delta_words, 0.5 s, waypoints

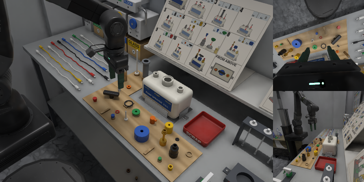R -71 536 696, 0 100 0, -50 0 87, 61. Base. Camera 1510, 1 65 76, 100 -1 0

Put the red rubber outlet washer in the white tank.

R left 5 down 133 away 12 cw 2 close 21 B500500500
